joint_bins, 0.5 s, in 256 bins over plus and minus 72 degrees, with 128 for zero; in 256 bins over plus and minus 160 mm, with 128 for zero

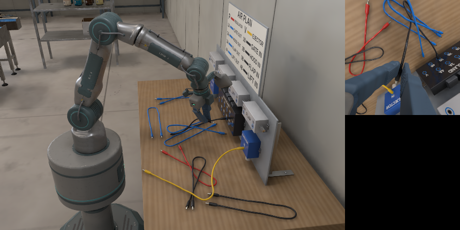R joints 13 15 103 15 54 21, 564 -64 974, 20 18 -96, 64 72 26, 8. Torso joints 50. Base. Camera 414 -1222 1663, 0 87 -50, 100 -1 -1

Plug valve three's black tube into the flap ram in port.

136 143 87 109 166 69 14 128 128 128 128
